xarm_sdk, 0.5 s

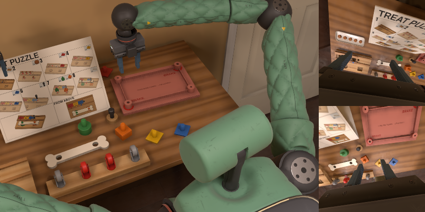R 673 29 261, 0 -1 -100, -1 -100 1, 50. L 778 492 307, 0 0 -100, 0 -100 0, 110. Camera -410 417 1231, 63 -29 -71, -43 -90 -1
right.set_servo_cartesian([672.9, 28.6, 260.6, 179.7, -0.1, -0.4])
right.set_gripper_position(389)
left.set_servo_cartesian([778.0, 492.3, 307.4, 179.9, 0.1, 0.0])
left.set_gripper_position(850)

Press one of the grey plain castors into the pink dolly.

right.set_servo_cartesian([611.8, 135.1, 230.9, 180.0, 0.1, -1.1])
left.set_servo_cartesian([778.0, 492.1, 307.6, 180.0, 0.0, 0.0])
